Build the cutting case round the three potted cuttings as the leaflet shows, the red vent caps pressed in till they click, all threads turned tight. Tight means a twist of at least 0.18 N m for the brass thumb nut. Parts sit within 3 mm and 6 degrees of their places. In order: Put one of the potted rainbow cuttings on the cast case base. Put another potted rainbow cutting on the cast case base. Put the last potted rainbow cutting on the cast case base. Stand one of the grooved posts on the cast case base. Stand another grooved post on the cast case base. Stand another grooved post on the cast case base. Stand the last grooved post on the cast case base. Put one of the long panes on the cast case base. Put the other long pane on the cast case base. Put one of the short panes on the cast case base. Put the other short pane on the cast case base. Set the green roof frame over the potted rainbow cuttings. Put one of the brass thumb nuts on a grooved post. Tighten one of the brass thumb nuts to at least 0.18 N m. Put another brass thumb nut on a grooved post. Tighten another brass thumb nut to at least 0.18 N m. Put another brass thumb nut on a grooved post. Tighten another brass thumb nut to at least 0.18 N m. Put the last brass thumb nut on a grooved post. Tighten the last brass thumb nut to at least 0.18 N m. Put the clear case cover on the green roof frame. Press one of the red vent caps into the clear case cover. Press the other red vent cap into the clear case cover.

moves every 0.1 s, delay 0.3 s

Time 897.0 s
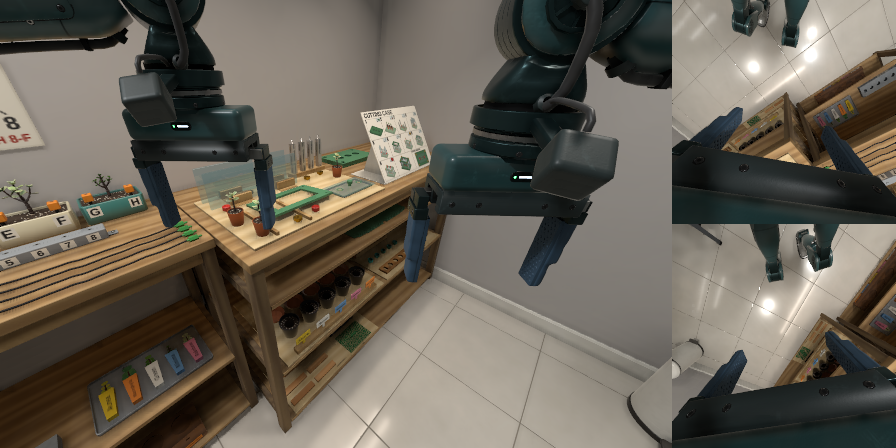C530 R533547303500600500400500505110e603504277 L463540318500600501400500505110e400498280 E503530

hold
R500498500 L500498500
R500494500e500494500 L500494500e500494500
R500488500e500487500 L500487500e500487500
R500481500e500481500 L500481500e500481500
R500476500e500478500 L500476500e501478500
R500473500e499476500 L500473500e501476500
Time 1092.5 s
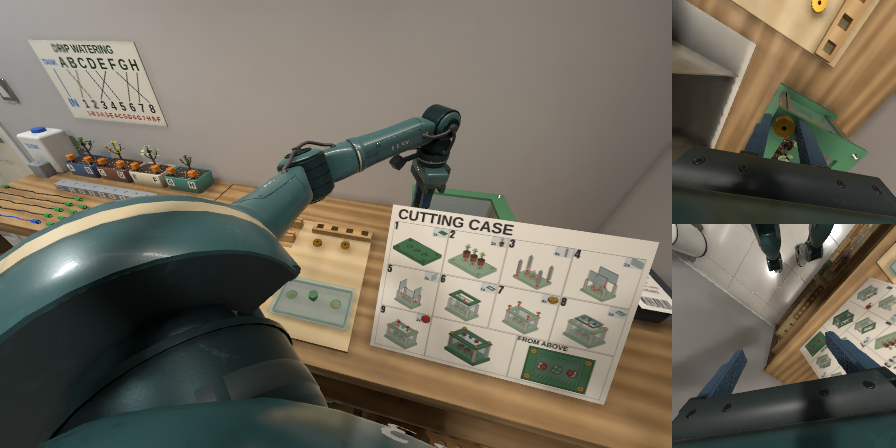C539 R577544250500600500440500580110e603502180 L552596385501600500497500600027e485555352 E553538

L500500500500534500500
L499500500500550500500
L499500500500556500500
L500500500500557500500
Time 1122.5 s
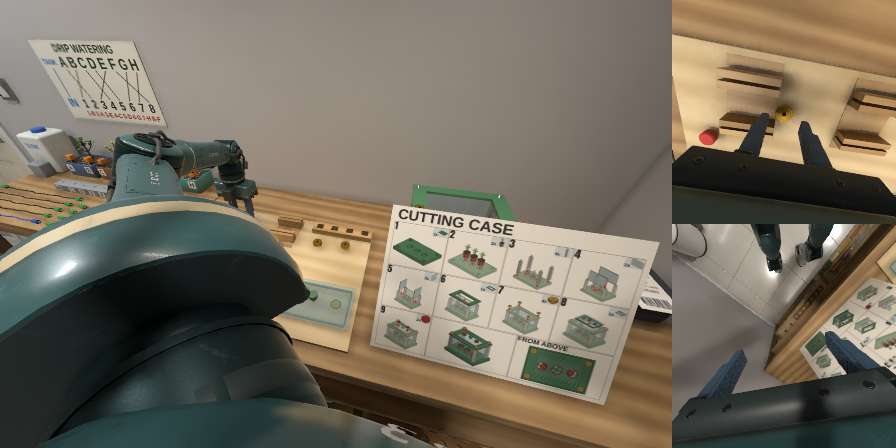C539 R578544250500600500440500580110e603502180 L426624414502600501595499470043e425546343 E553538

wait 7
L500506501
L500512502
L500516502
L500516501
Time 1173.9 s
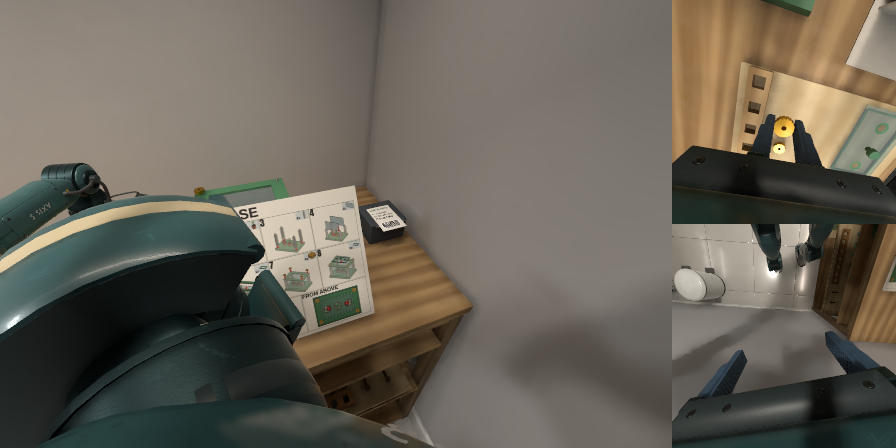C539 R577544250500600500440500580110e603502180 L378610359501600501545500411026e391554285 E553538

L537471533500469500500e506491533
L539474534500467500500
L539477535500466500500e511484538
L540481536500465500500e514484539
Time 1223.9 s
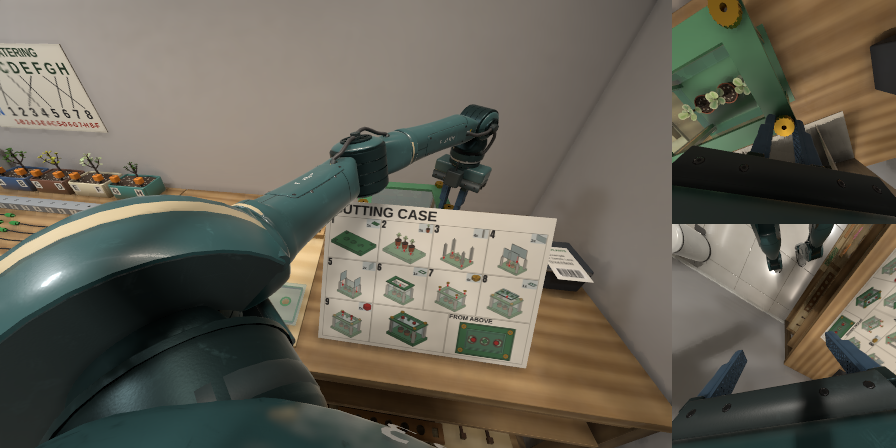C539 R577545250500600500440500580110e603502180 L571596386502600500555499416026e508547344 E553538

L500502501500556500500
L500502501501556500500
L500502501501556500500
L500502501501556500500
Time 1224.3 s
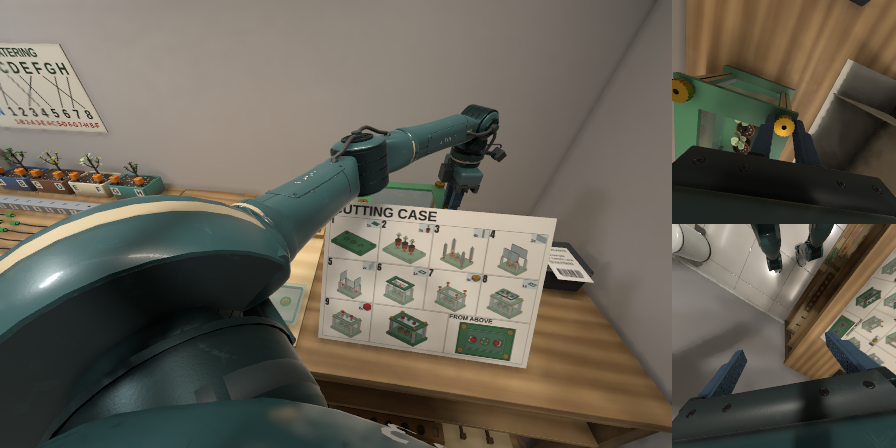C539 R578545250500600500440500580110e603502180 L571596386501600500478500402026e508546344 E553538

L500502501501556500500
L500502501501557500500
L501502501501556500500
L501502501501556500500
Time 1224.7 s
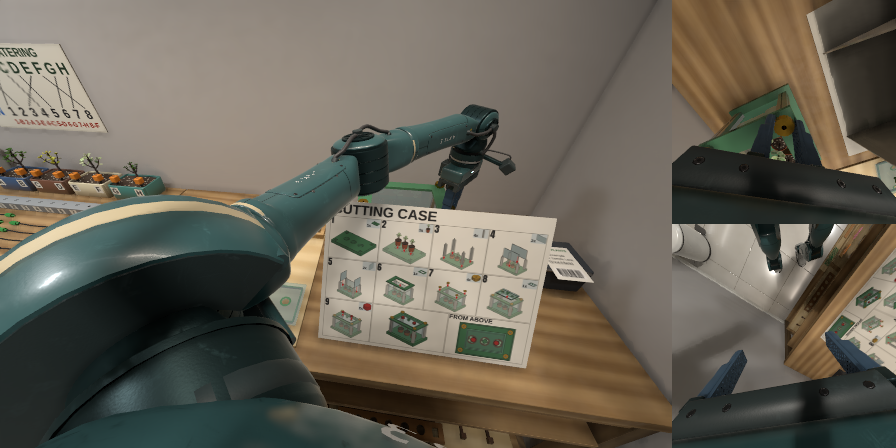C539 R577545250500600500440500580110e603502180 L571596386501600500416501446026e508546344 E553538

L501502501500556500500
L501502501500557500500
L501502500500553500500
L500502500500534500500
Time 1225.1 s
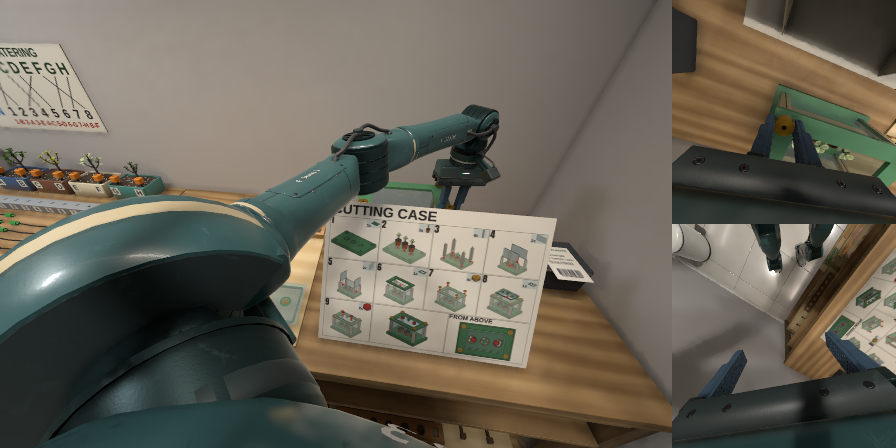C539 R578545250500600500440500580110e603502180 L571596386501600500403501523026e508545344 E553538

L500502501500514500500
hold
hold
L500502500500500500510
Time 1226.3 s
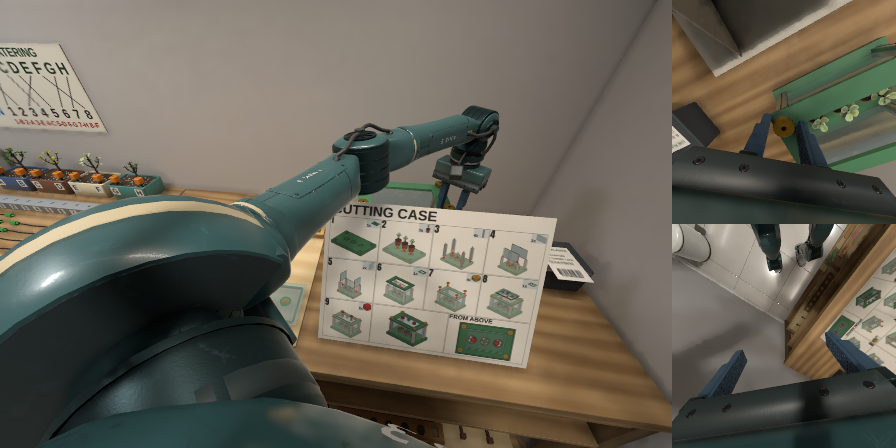C539 R577545250500600500440500580110e603502180 L571596386501600501429500571036e508545344 E553538

L500500500500442500500
L500500500500443500500
L500500500500443500500
L499500500500443499500
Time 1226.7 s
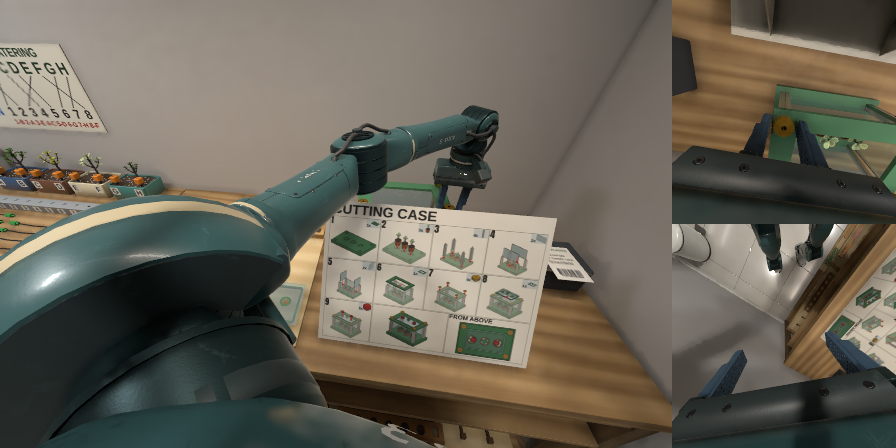C539 R577545250500600500440500580110e603502180 L571596386501600500400501502036e508546344 E553538

L500500500500443500500
L500500500500443500500
L501500499500442500500
L500500500500442500500
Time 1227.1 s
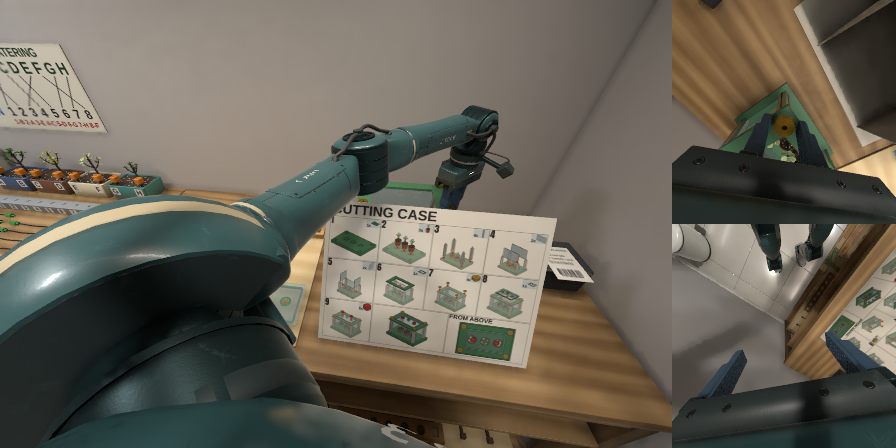C539 R577545250500600500440500580110e603502180 L571596386501600501430501428036e508546344 E553538

L499500500500443500500
L500500500500443499500
L500500500500443499500
L500500499500443500500
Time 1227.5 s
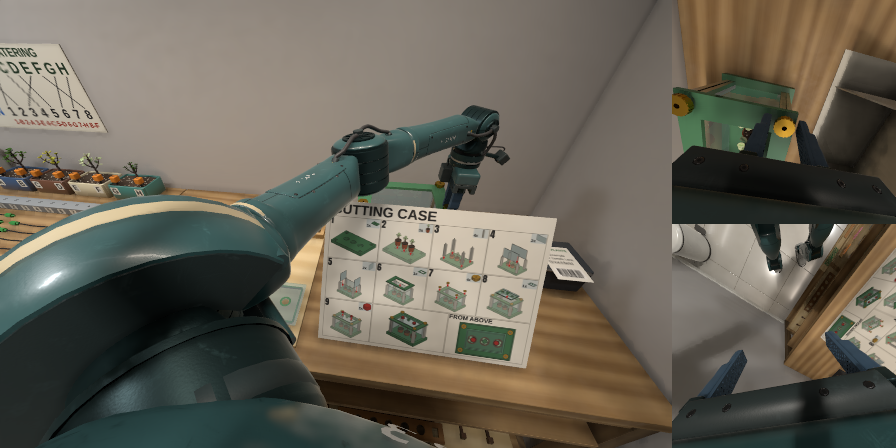C539 R577545250500600500440500580110e603502180 L571596386501600500505500400036e508546344 E553538

L500500499500443500500
L501500499500443500500
L500500500500443500500
L500500500500443500500
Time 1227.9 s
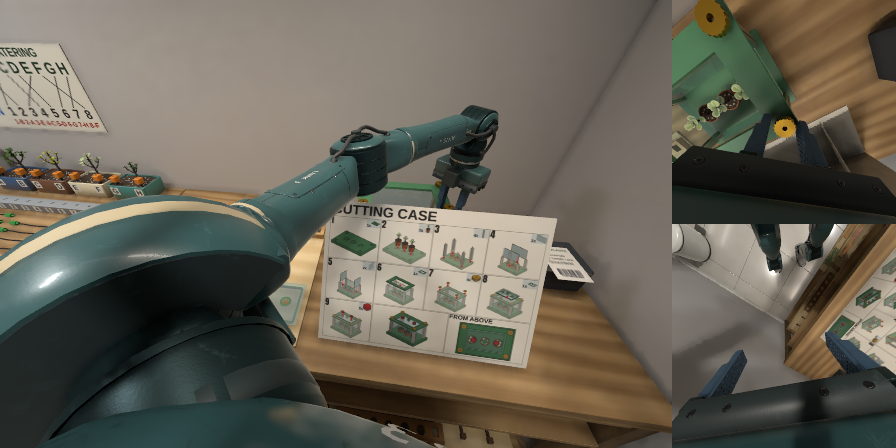C539 R577545250500600500440500580110e603502180 L571596385501600500576500435036e508546344 E553538

L500500500500442500500
L500500500500442500500e502503499
L500500500500443500500
L500500500500443500500
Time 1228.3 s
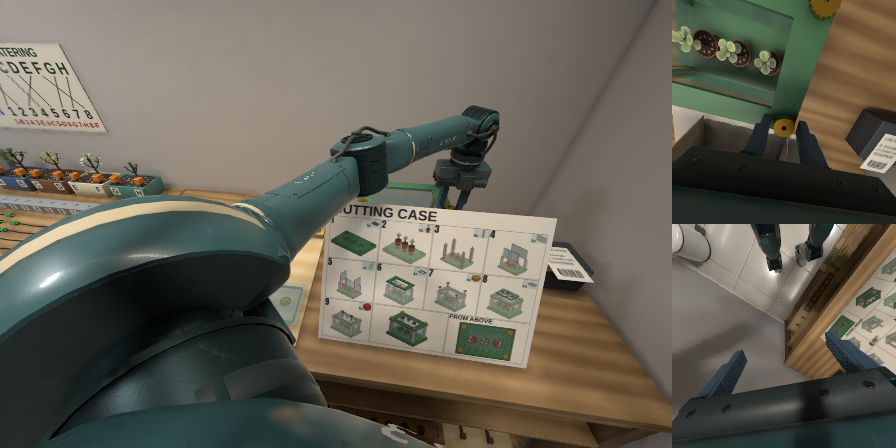C539 R577545250500600500440500580110e603502180 L571596385501600501599499511036e508547344 E553538

L500499500500443499500
L500500500500443499500
L500500501500443500500
L501500500499446500500
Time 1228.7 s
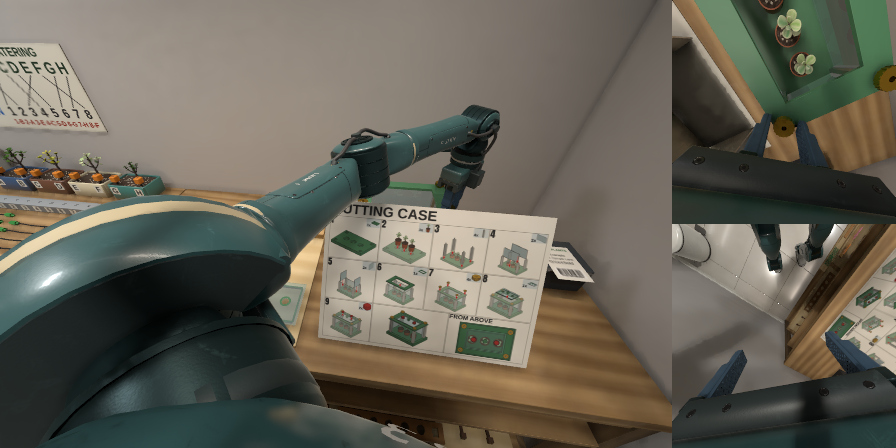C539 R577545250500600500440500580110e603502180 L571596385501600501560499580036e508547344 E553538

L501500500500465500500
L499500500500486500500
hold
L500500500500500500464
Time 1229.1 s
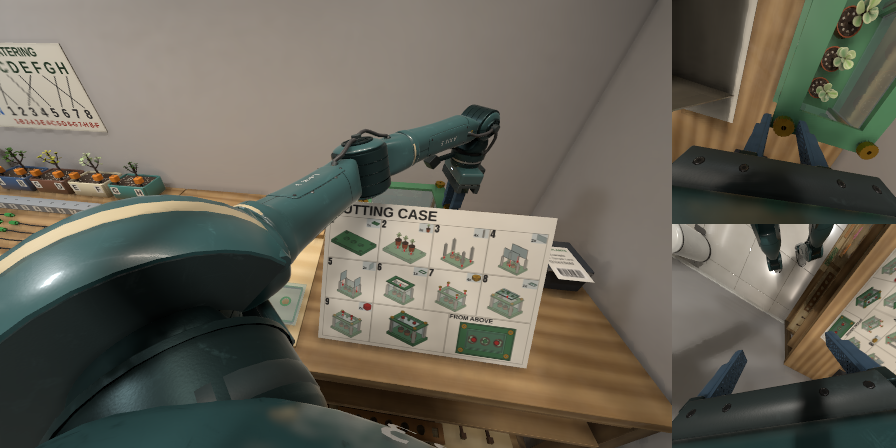C539 R577545250500600500440500580110e603502180 L571596386501600500487500599036e509548344 E553538

hold
hold
hold
L500500500500504500500
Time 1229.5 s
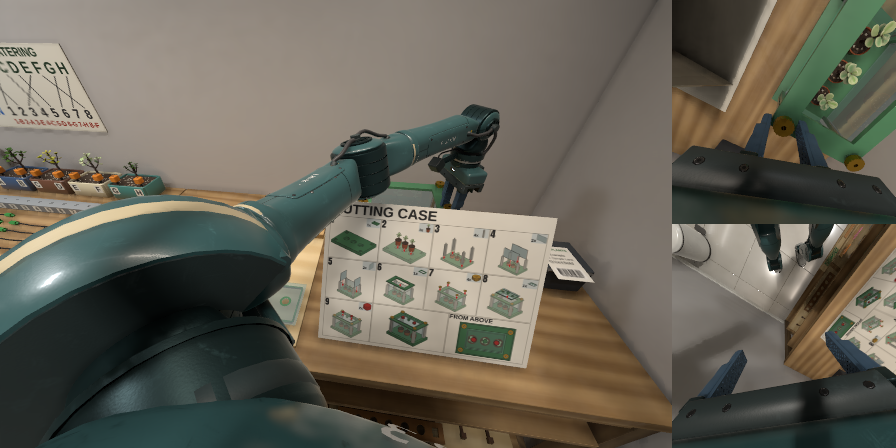C539 R577545250500600500440500580110e603502180 L571596386501600501482500598027e509548344 E553538

L500500500500523500500
L500500500500544500500
L500500500500555500500
L500500500500557500500
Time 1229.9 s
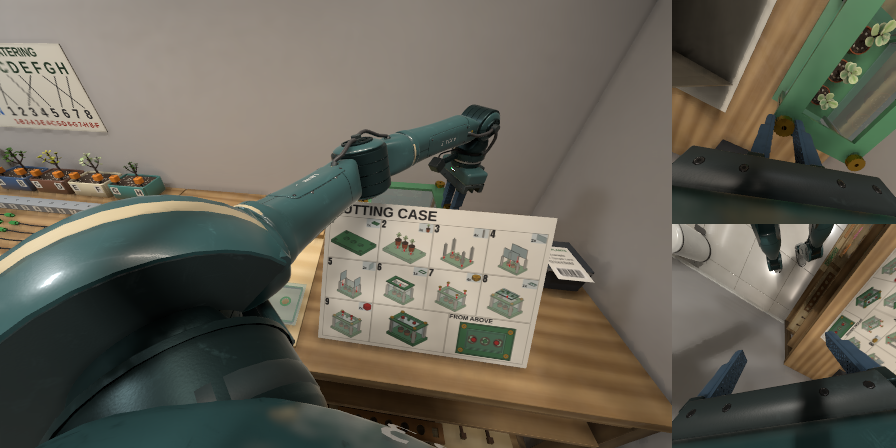C539 R577545250500600500440500580110e603502180 L571596386501600501487500599026e508548344 E553538

L499500500500557500500
L499500500500557500500
L500500500500557500500
L500500500500557501500
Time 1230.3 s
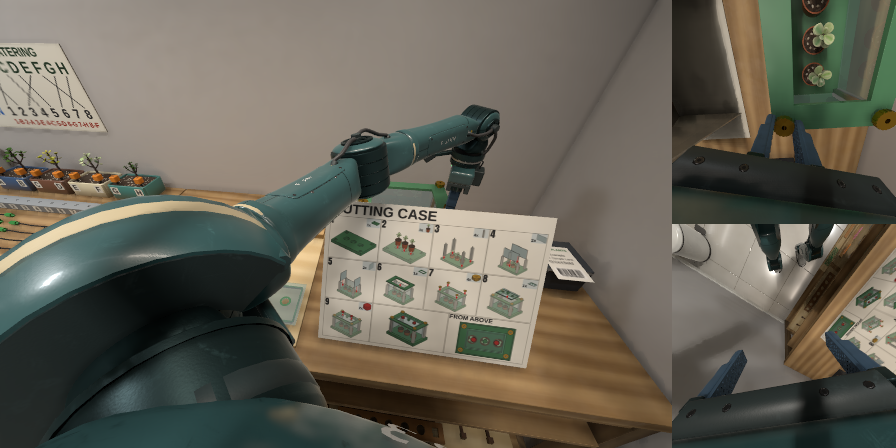C539 R577545250500600500440500580110e603502180 L571596385501600500559499580026e508547344 E553538

L500500500501557500500
L499500500501557500500
L499500501500557500500
L500500501500558501500
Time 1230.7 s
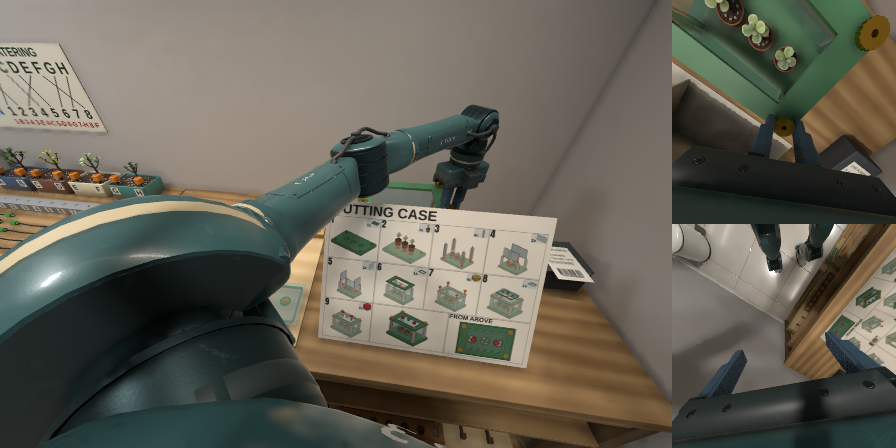C539 R577545250500600500440500580110e603502180 L571596385501600500599499512026e508547344 E553538

L500500501501558500500
L500500500501557500500
L500500501501557500500
L500500501500557501500
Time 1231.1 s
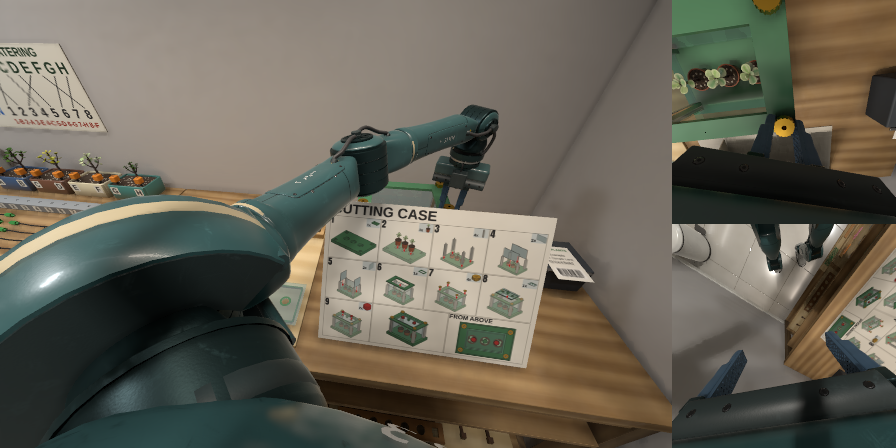C539 R577545250500600500440500580110e603502180 L571596386501600500569499428026e508546344 E553538

L500500501500557501500
L500500501501557500500
L500500501501557500500
L500500501501557500500
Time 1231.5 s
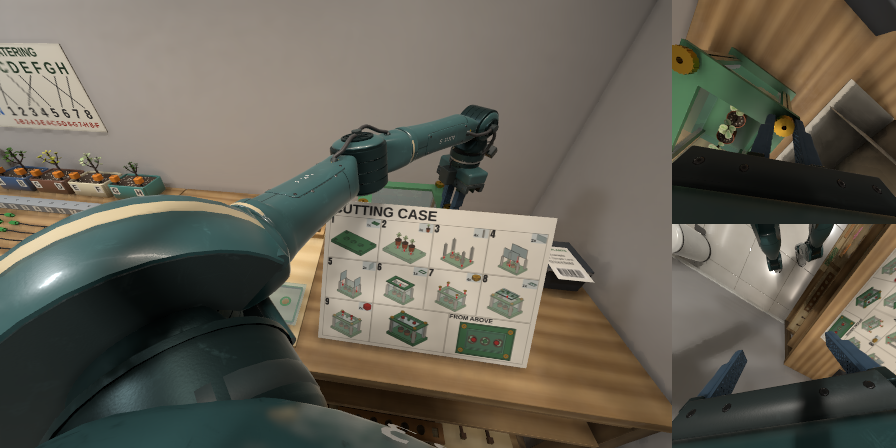C539 R577545250500600500440500580110e603502180 L571596386501600500496500400026e508546344 E553538

L500500501501558500500
L500500501501558500500
L501500501500557500500
L501500501500557500500
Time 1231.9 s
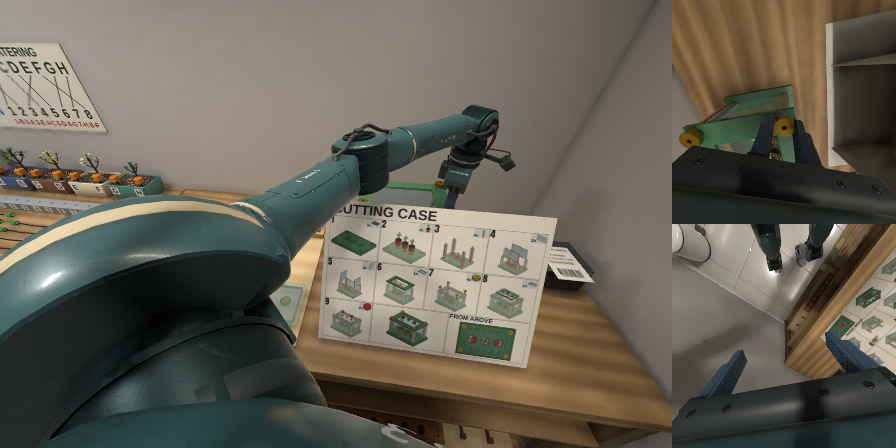C539 R577545250500600500440500580110e603502180 L571596386501600500431501427026e508545344 E553538

L501500500501557500500
L500500500501557500500
L500500500500557500500
L500500500500554500500
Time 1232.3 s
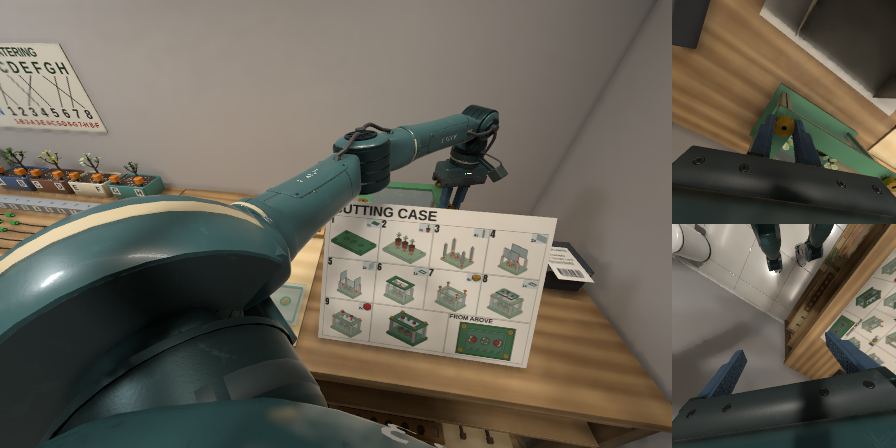C539 R577545250500600500440500580110e603502180 L571596386501600500400501501026e508545344 E553538

L500500500500535500500
L500500500500514500500
hold
hold
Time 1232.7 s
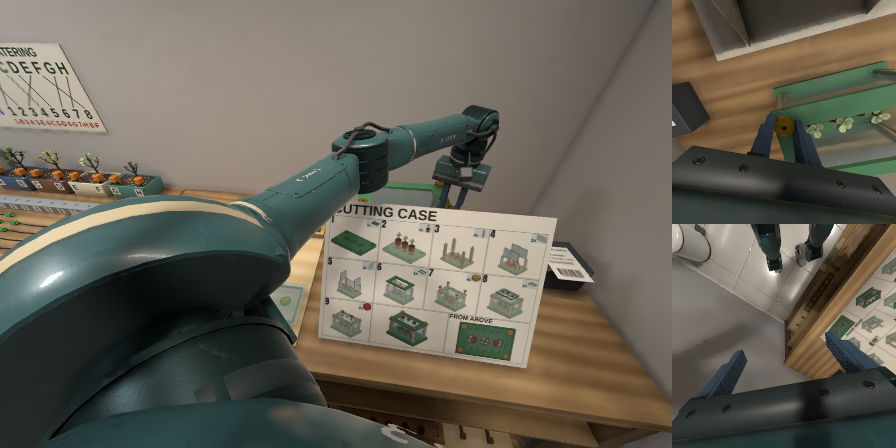C539 R577545250500600500440500580110e603502180 L571596386501600500429500570026e508545344 E553538

L500500500500500500510
hold
hold
hold
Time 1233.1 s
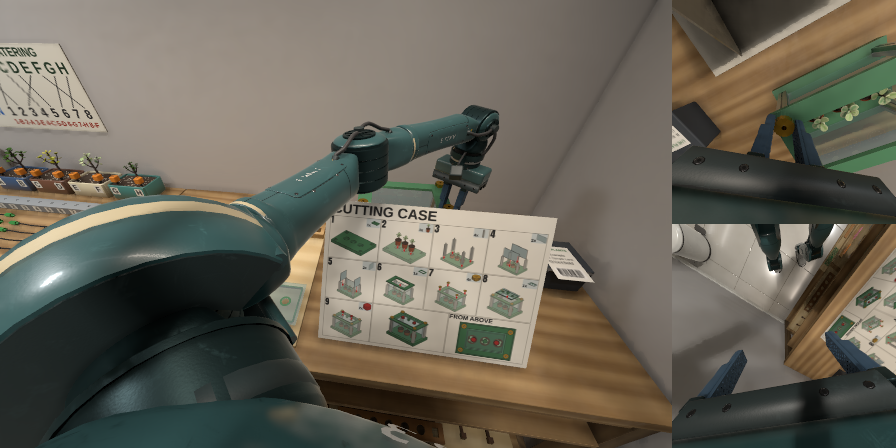C539 R577545250500600500440500580110e603502180 L571596386501600500432500574026e508545344 E553538

L500500500500496500500
L500500500500477500500
L500500500500457500500
L500500500500446500500
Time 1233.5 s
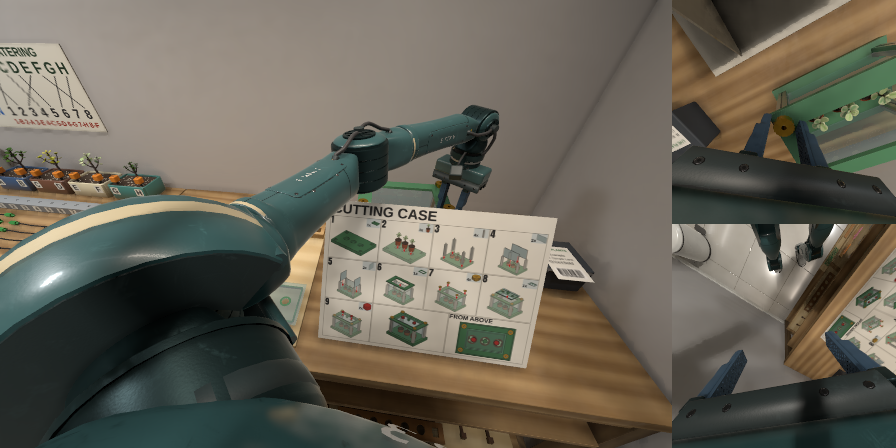C539 R577545250500600500440500580110e603502180 L571596386501600500432500573036e508545344 E553538

L500501500500443500500
L500500500500442500500
L500500500500443499500
L500500500500443499500
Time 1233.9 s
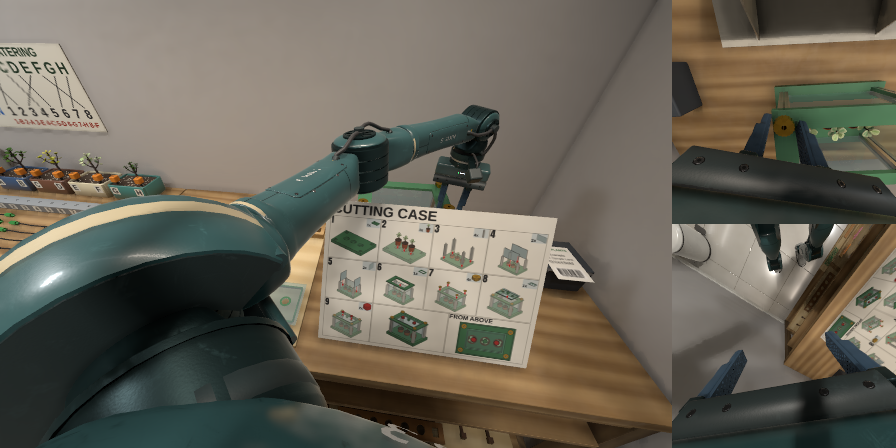C539 R577545250500600500440500580110e603502180 L571596386501600501402501522036e508545344 E553538

L499500500500443500500
L500500500500443500500
L500500500500443500500
L500500500500443500500
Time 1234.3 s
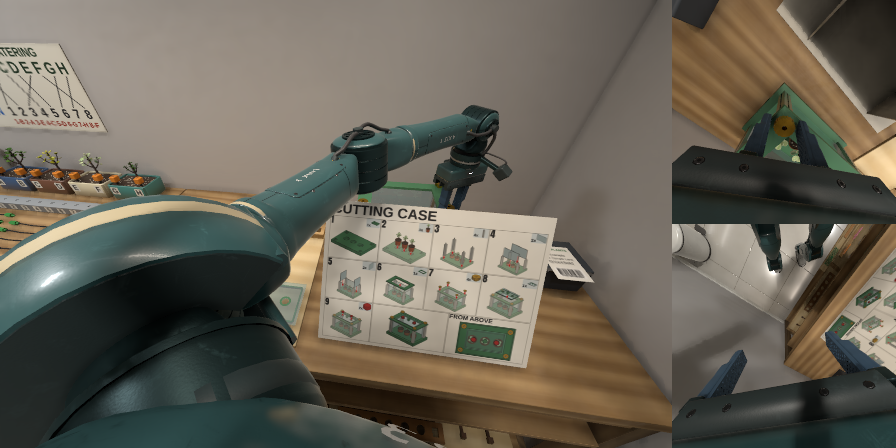C539 R577545250500600500440500580110e603502180 L571596386501600500418501443036e508545344 E553538

L500500500500443500500
L500500500500443499500e499505501
L500500500500443499500
L499501500500443500500
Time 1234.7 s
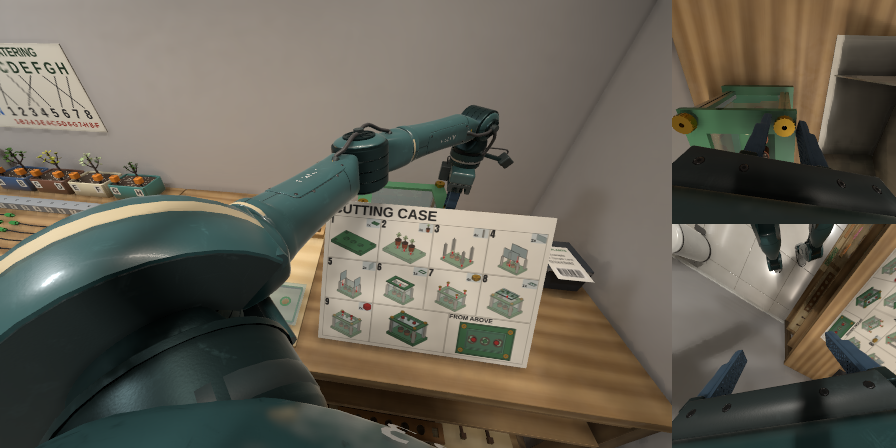C539 R577545250500600500440500580110e603502180 L571596386501600500485500401036e508545344 E553538

L500500499500443500500
L501500499500443500500
L500500500500443500500
L500500500500443500500
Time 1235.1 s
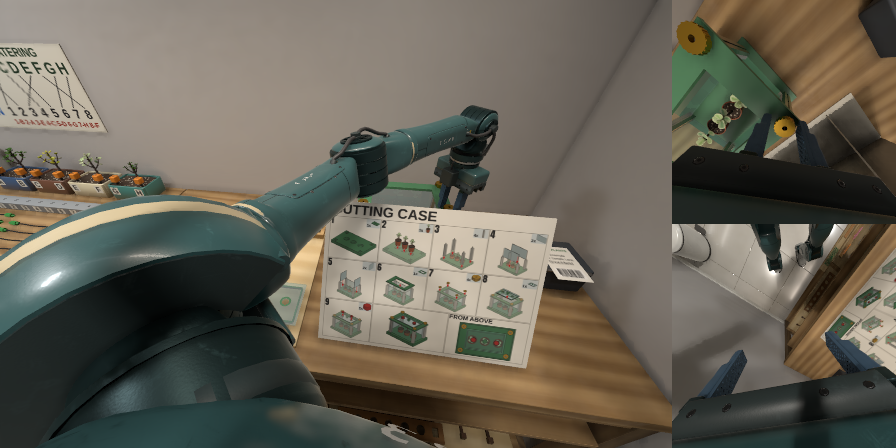C539 R577545250500600500440500580110e603502180 L571596386501600500561500421036e508547344 E553538

L500500500500443500500
L500500500500443500500
L500500500500443500500
L500500500500443500500
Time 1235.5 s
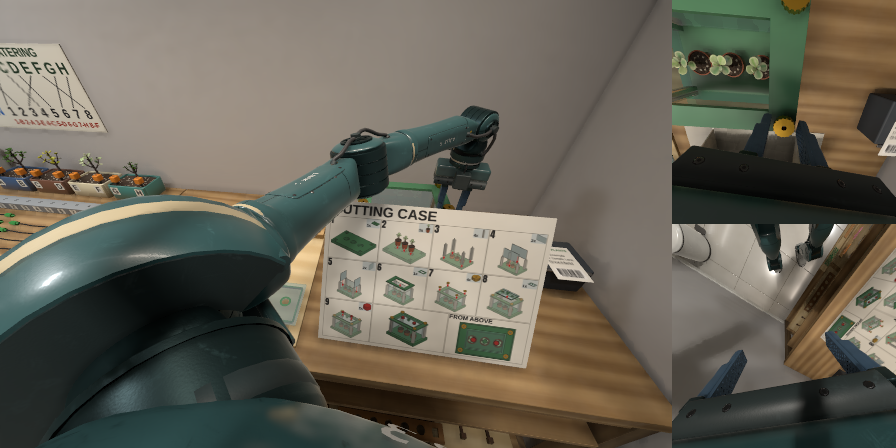C539 R577545250500600500440500580110e603502180 L571596386501600501600499491036e508547344 E553538

L500500500500443500500
L500501500500443500500
L500501500500443499500
L500500500500443499500
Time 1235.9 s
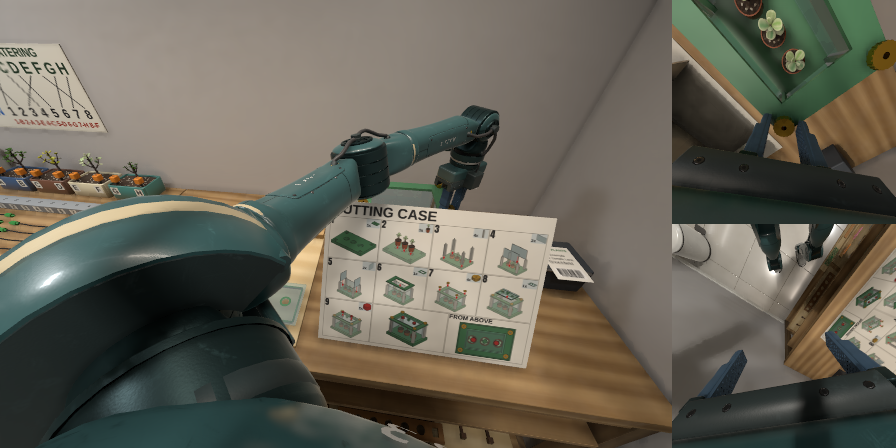C539 R577545250500600500440500580110e603502180 L571596386501600501568499573036e508548344 E553538

L500500501500446500500
L501500500499465500500
hold
L500499500500498500500
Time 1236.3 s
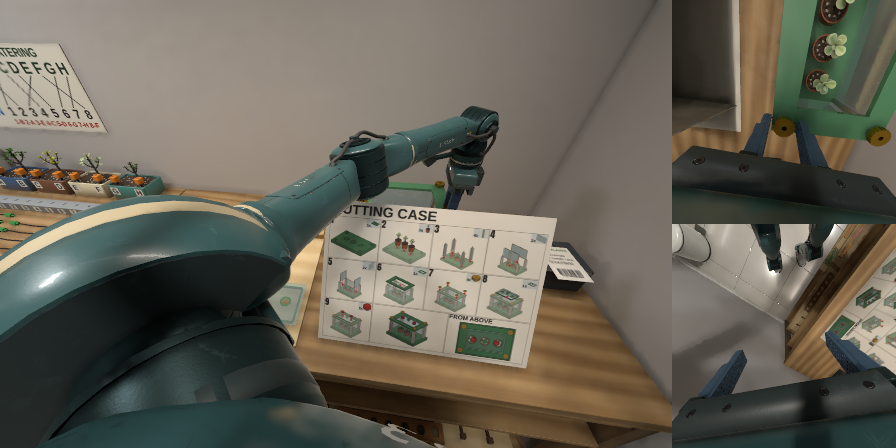C539 R577545250500600500440500580110e603502180 L571596386501600501504499600036e508548344 E553538

L499499500500500500465
L500500500
hold
hold
